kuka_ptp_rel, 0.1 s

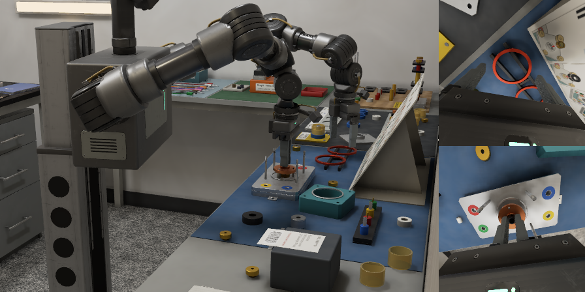R joints 119 -3 -114 95 -62 26 18, 488 4 68, 0 0 -100, -17 -98 0, 15. L joints 110 23 -125 64 -74 28 -21, 644 316 52, 0 -1 -100, 50 -87 0, 106. Torso joints 578. Base. Camera 591 -1594 566, -17 95 -28, 98 17 0

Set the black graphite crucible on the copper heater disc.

R: GRIP(11.1)
